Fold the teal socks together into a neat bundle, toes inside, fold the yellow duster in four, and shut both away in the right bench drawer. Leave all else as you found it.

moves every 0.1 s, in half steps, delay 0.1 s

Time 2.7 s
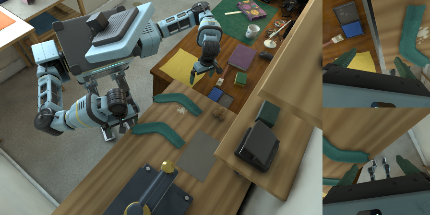C558 R466719359501600500411500455110e397698353 L562723435500600499411500455110e562677512

hold
R500496500 L500496500
R500484500e499482502 L500484500e495474502
R500468500e498464505 L500468500e491452505
R499454502498500499500e497452507 L500454500498500499500e489440504
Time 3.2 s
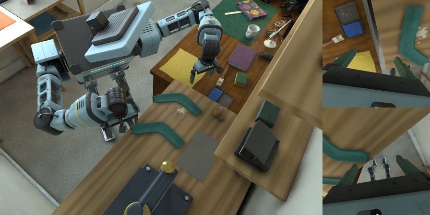C558 R466716359501600499411500455110e397696353 L562720435500600499411500455110e562675512

R499448502e499450508 L499448502e489438504
R500446500e499448508 L500446500e490438502
R500450500e499450508 L500450500e491440500
R500458500e498454505 L500458500e493446501
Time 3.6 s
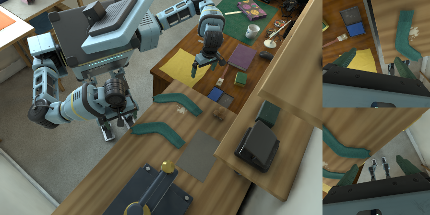C558 R466703359501600499411500455110e396682355 L562707435500600499411500455110e559658513

R500458500e498454505 L500458500e493448501
R500458500e498456505 L500458500e493450501
R500462500e498458505 L500462500e494452499
R500464500e498460505 L500464500e494452499
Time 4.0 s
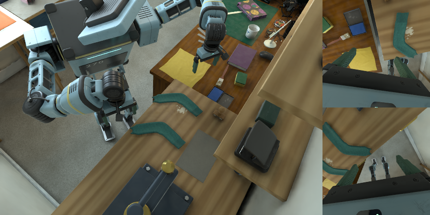C558 R466695360501600499411500455110e396672357 L562698435500600499411500455110e558647513

R501464498e497458507 L500462500e494452499
R501466498e497460507 L501466498e494452499
R500476500e495466507 L501478498e496454498
R500492500502500501500e496482505 Le499470497
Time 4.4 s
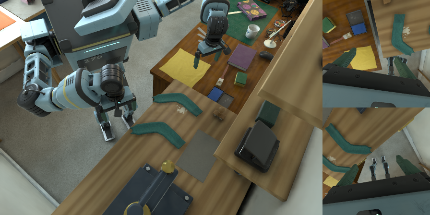C558 R466688359501600499411500455110e395664358 L562691435500600499411500455110e556636512

R501502498
L502502501502500501500
hold
R499496502
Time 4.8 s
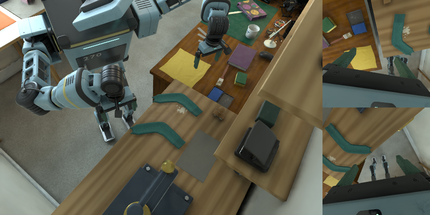C558 R466688359500600500411500455110e395664359 L562692435500600500411500455110e556635512

hold
B503497507
L500500500 B508491522
B515485539
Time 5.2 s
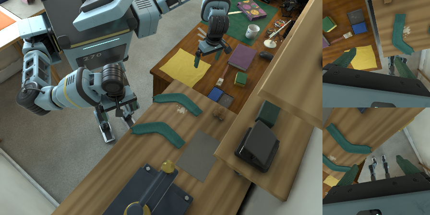C558 R469688359500600500412500453110e398664356 L563692437500600499412500453110e555635514

B521480553
B525476561
B526475565
B524476562
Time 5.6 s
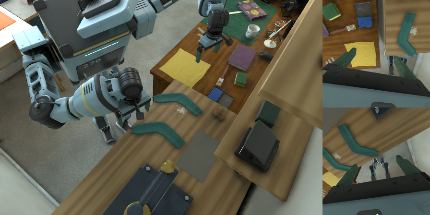C558 R486688355500600500422500438110e416663340 L564692449500600500421500438110e543635523

B521479554
B516484542
B510491526
hold
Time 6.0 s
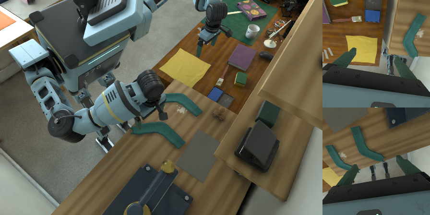C558 R499688355500600500431500428110e432663331 L564692458500600500430500428110e533635529

hold
hold
hold
hold
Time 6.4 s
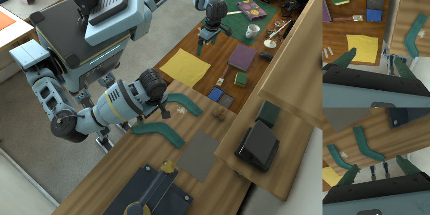C558 R499688356500600500430500428110e432663331 L564692459500600500430500428110e533635529

hold
hold
hold
hold
L503500503
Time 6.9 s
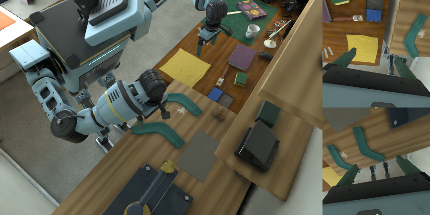C558 R499688355500600500430500428110e432663331 L564692459500600500430500428110e533635529

L507500510497504501500
L508502517495506502500e495512517
L510504522495506502500e492514523
L513504525493508501500e493520525
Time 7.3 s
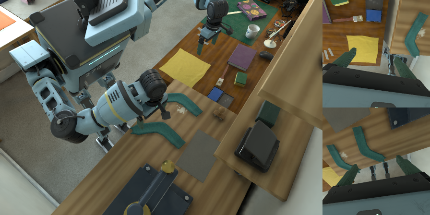C558 R499688355500600500430500428110e432664331 L566692461499600497428498430110e533637531

L516506529492512503500e493528530
L515512531489516504500e493532530
L515516531488518503500e492538534
L512520527488520503500e495546531
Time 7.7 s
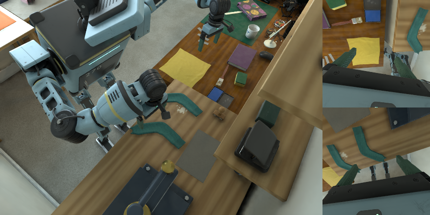C558 R499688355501600500430500428110e432663331 L569694468496599489421490440110e531645539

L509526524487524505500e500554526
L510530517485528504500e499554523
L509534510481532503500e501558518
L504538500481534503500e507564510
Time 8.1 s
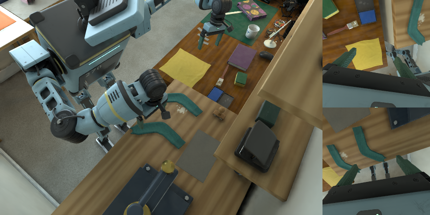C558 R499688355500600500431500428110e432664331 L571700472490597478410481460110e531657545

L500538489481538503500e510564502
L499540478480542500500e516564494
L497538466480544500500e520566485
L492536457479546497500e521560477
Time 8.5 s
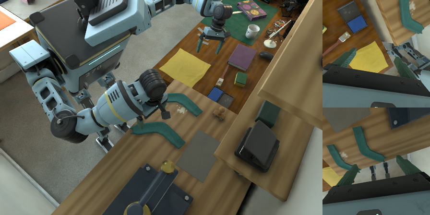C558 R499688355501600500430500428110e432663331 L571709467480593468403477493110e534672543

L489532449480548496500e522556470
L488528442481550494500e525548463
L489518436481550494500e529536454
L485516434484548493500e527532453
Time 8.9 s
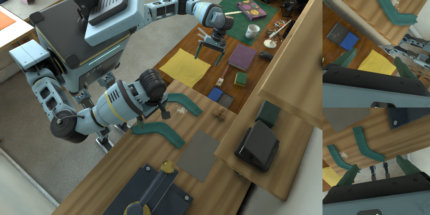C558 R499688355501600500430500428110e432663331 L569714455471589464407483532110e540682535

L484510436484548491500e525524452
L484504441485546489500e523516453
L485500443485542489500e523510453
L486500448489538491500e519508456
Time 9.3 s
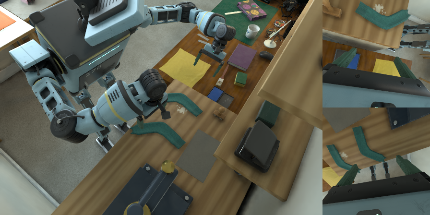C558 R499688355501600500430500428110e432663331 L566716442465587466423495564110e545686524

L486498452491534492500e518502460
L487494459491528490500e515496465
L488496467493524490500e510500472
L492496474496520494500e509498475
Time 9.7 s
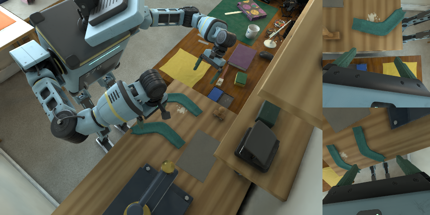C558 R499688355500600500430500428110e432663331 L563715433464588468440504580110e548686516

L495496482497514497500
L498498490
L499498497498502499500
L500500500
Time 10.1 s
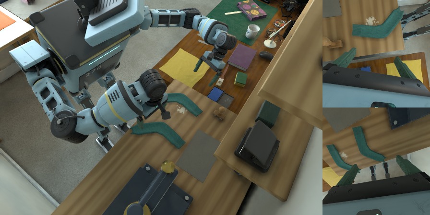C558 R499688355500600500430500428110e432663331 L562714430464588470445506583110e549686514

hold
hold
R506510522500490496497e498492499 L497500488501514494497
R513522545497480492493e497480501 L493502475501530487494
R517528560496474489500e501472507 L492502468499536487500e512500453
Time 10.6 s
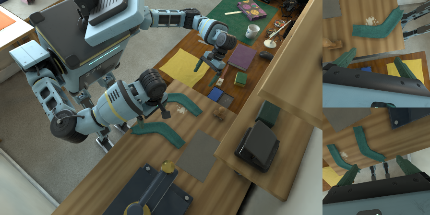C558 R500690359503600499434501425103e432662331 L562715428464589472452508587104e550687510

R520530568497470488496e509484510 L494500469499536487497
R521530572497468486500 L493500471500536485500
R519536572497468486496 L491506470501536487497
R521532572495468487500 L494502469499534487500
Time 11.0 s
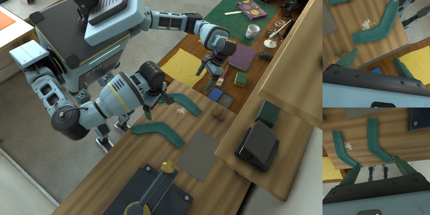C558 R504696374512599498453504412095e435661334 L560715422468593482479511597098e552687500

R521530572495468487496 L494500469500534485497
R520532574497468486500 L493500471500536485500
R519532572497468486496 L494500469499536487497e504490460
R519532572495468487500 L494502469499534487500e504480465
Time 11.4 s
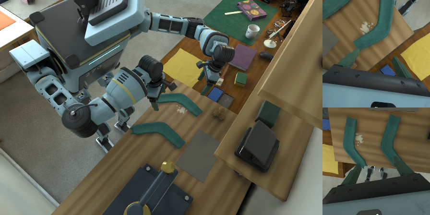C558 R508703389523597499476504403087e441665339 L559715415474596490507512599092e553686490

R520532574495468487496 L496500470499534487497e504474467
R520530574497468486500 L496500470499536487500e502478466
R519532572497468486497 L495502467500536485497
R518528564497472488500 L495502467500534485500
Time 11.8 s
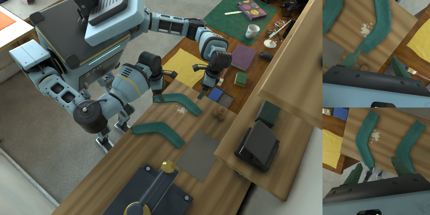C558 R513710405532595503501502400080e448669345 L558715408482598496534510594086e554682483

R515522555498476490500 L495500467499534487497
R508512532498486495500 L496500470499536487500e497486466
R501504512 L497500468499536487497e498474471
R500500500 L495500467499534487500e498476471
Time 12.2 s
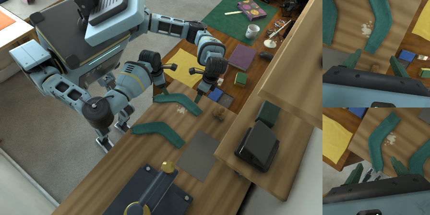C558 R515714415537593505515500401080e451670349 L557715401492600499558505581080e553679475

L496500470501532487500
L497500481500520491500
L499498493
hold
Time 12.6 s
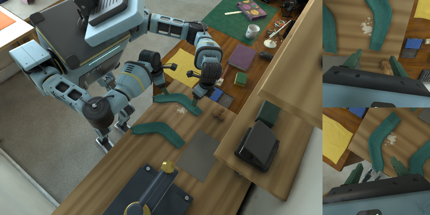C558 R515714415537593505515500401080e451671349 L556715396500600500573500569080e552677471

L502500501500500500500
L500500500
R500506500 L500504500
R502530501 L499528502500502500500
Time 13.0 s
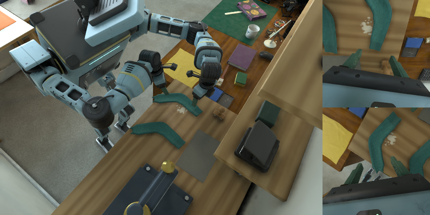C558 R515714415537593505515500401080e451671349 L556715396500600500573500569080e552677472

R505558502 L498558504
R507584503500502500500 L497582503500504500500
R507596505 L497592503500506500500
R503586503 L497584503
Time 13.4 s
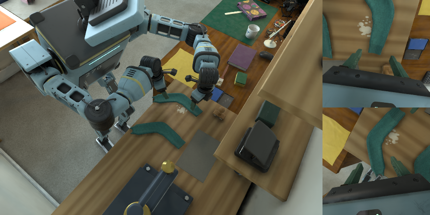C558 R516729416537593505514500401080e451680350 L556729397500600500575500567080e552685473

R502566501 L499566502500502500500
R500542500 L500544500
R500526500 L500526500
R500512500 L500514500
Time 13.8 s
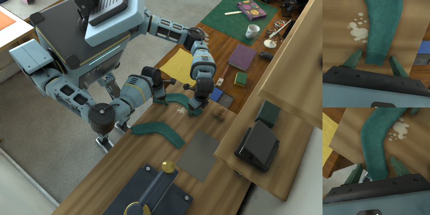C558 R517741416537593505514500401080e451685351 L555741397500600500576500566080e551689474

hold
hold
R500510500499500502460 L500510500502500501460
R500506500499500502460 L500508500502500501460e501494498
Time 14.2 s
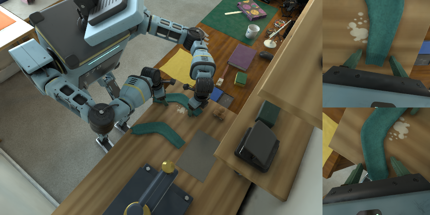C558 R517741416538592505514500401079e451685351 L555741397500600499576500566080e551689474

R501506498499500502460 L500508500503500499460
R503506499500500500460 L502508501503500499460
R502506501500500500490 L505508504502498501490
R501506503500500500490 L507508505502498501490
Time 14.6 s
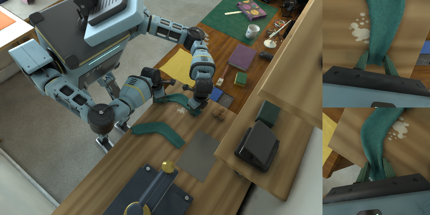C558 R516741415538593505514500401030e450685351 L555741396500600500576500565035e551688473

R502506501500500500491 L505508504503500499490
R503506503500500500490 L502508501503500499490
R503506497499500502493 L502508501502500501490
R503506497499500502494 L503508503502500501491
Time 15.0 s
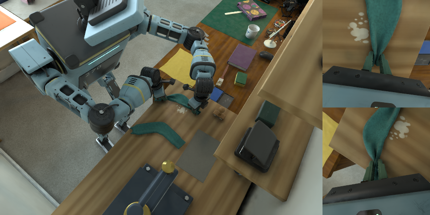C558 R516741416538593505514500401016e451685351 L555741396500600500576500565013e551688473

R502506501500500500492 L505508504501498498495
R503506499500500500495 L503508503503498499495
L504508502502500501500
hold
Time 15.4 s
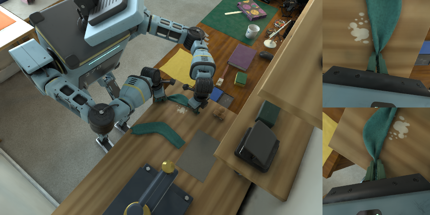C558 R516741416537593506515500401005e451685351 L555741396500600500575500566006e551688474

hold
hold
R503478499 L504480502
R502450496 L501450498
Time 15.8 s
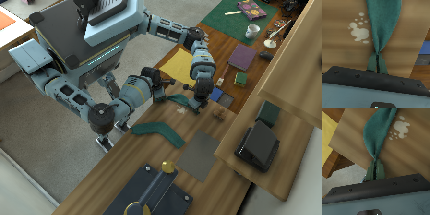C558 R516740416537593505515500401005e451684351 L555740397500600500576500565006e551688474

R491432481 L491430481
R476438461 L477438462
R465460436 L465462436500498500500
R457486420500498500500 L455486419
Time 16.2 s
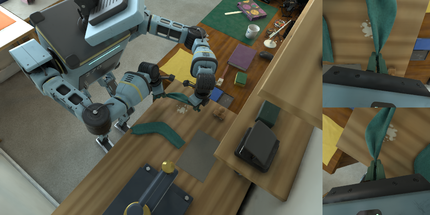C558 R513728410537593505515500401005e448678346 L552728391500600500575500566006e551684469

R453500414500496500500 L451500413
R451500413 L451500413501498498500e463490416
R450502415501498503500 L450500415
R451502413 L452500416
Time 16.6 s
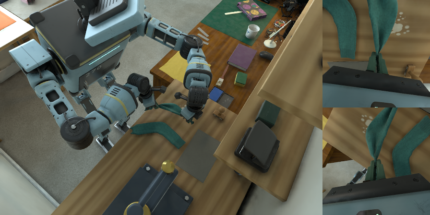C558 R501727389537593506517500401005e429677329 L540727370500600501574499567006e542681446

R453502414500498500500 L452504416498498499500
R455506419500496500500 L455506419
R463524436 L464524438
R475540456 L476542459
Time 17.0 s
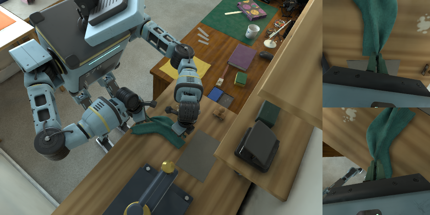C558 R492729372537593507519500402005e411678320 L531730353500600500574499567006e529681430

R489548480 L491550481
R498546495500500500540 L498546495500500500540
R500528500500500500540 L500528500500500500540
R498510499500500500540 L499508502500500500540
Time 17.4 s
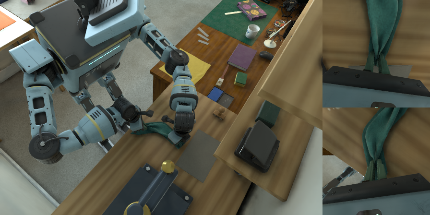C558 R491738369537593507519500402022e408683319 L530739351500600500574499567028e526685427

R498502499500500500540 L499500502500500500540
R499500502500500500534 L500502500500500500528
hold
hold
